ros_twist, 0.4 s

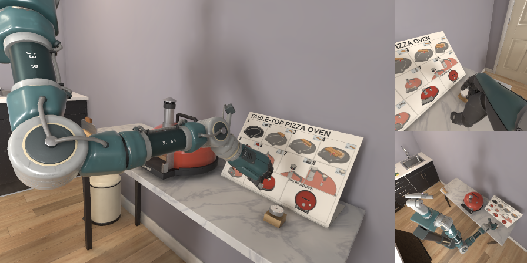R 388 -613 1006, 67 4 -74, 5 -100 -1, 37, tips 15 11 124, 15 83 125, 6 44 74, -10 40 66, -21 39 60. Base. Camera -251 -688 1284, 89 37 -26, 40 -91 9

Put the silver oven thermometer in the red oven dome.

twist: {linear: {x: -0.047, y: -0.171, z: -0.111}, angular: {x: -0.02, y: -0.01, z: -0.18}}
gripper: {position: 0.037}
thumb: {thumb_x: 0.000, thumb_y: 0.000, thumb_z: 0.000}
index: {index_x: 0.000, index_y: 0.000, index_z: 0.000}
middle: {middle_x: 0.000, middle_y: 0.000, middle_z: 0.000}
ring: {ring_x: 0.000, ring_y: 0.000, ring_z: 0.000}
little: {little_x: 0.000, little_y: 0.000, little_z: 0.000}
cmd_vel: {linear: {x: 0.000, y: 0.000}, angular: {z: 0.000}}
